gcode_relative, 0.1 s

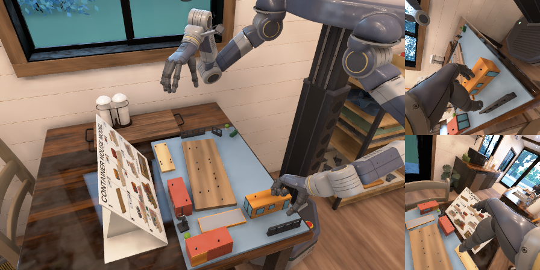R 533 -104 388, 14 30 -94, 93 29 23, 96, tips 15 -12 123, 21 106 124, 4 106 125, -13 107 122, -28 104 102. L 392 268 96, 38 -11 -92, 28 96 0, 66, tips 15 -6 124, 24 -87 125, 6 -88 125, -10 -40 66, -22 -39 59. Base. Camera 919 585 787, -44 -66 -61, -84 55 1

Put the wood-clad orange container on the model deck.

T2 G91 G1 X-0.9 Y-1.2 Z5.0 A0.0 B0.0 C0.0 S79.0
T2 M100 (thumb) 0.0 8.0 0.0
T2 M100 (index) 0.0 -9.0 0.0
T2 M100 (middle) 0.0 -8.6 0.0
